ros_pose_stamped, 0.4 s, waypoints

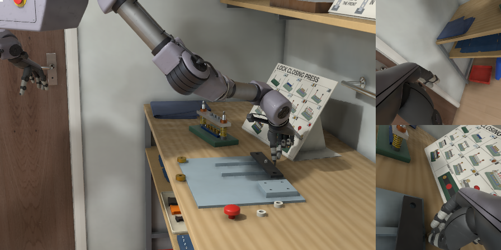R 454 -586 36, 3 0 -100, 99 16 3, 9, tips 14 32 125, 21 56 126, 5 55 126, -11 40 66, -27 38 59. L 320 340 175, 0 0 -100, -100 0 0, 96, tips 15 12 123, 26 -105 124, 5 -106 125, -16 -106 122, -40 -102 103. Base. Camera -1105 -1124 589, 84 47 -27, 49 -87 1
right_pose: {position: {x: 0.4539, y: -0.5858, z: 0.0362}, orientation: {x: 0.648, y: 0.761, z: 0.012, w: 0.011}}
right_gripper: {position: 0.0085}
right_thumb: {thumb_x: 0.0145, thumb_y: 0.0320, thumb_z: 0.1250}
right_index: {index_x: 0.0212, index_y: 0.0556, index_z: 0.1259}
right_middle: {middle_x: 0.0050, middle_y: 0.0554, middle_z: 0.1257}
right_ring: {ring_x: -0.0113, ring_y: 0.0398, ring_z: 0.0656}
right_little: {little_x: -0.0271, little_y: 0.0377, little_z: 0.0593}
left_pose: {position: {x: 0.3201, y: 0.3399, z: 0.1746}, orientation: {x: -0.707, y: 0.707, z: 0.000, w: 0.001}}
left_gripper: {position: 0.0960}
left_thumb: {thumb_x: 0.0150, thumb_y: 0.0120, thumb_z: 0.1231}
left_index: {index_x: 0.0259, index_y: -0.1054, index_z: 0.1244}
left_middle: {middle_x: 0.0050, middle_y: -0.1062, middle_z: 0.1253}
left_ring: {ring_x: -0.0161, ring_y: -0.1064, ring_z: 0.1217}
left_little: {little_x: -0.0397, little_y: -0.1020, little_z: 0.1032}
base: {forward: 0.0000, left: 0.0000, turn_left: 0.000}

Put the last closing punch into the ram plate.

right_pose: {position: {x: 0.4538, y: -0.5858, z: 0.0395}, orientation: {x: 0.648, y: 0.761, z: 0.012, w: 0.011}}
right_gripper: {position: 0.0000}
right_thumb: {thumb_x: 0.0155, thumb_y: 0.0444, thumb_z: 0.1220}
right_index: {index_x: 0.0202, index_y: 0.0486, index_z: 0.1247}
right_middle: {middle_x: 0.0050, middle_y: 0.0530, middle_z: 0.1237}
right_ring: {ring_x: -0.0113, ring_y: 0.0403, ring_z: 0.0631}
right_little: {little_x: -0.0271, little_y: 0.0377, little_z: 0.0573}
base: {forward: -0.0002, left: 0.0000, turn_left: 0.000}
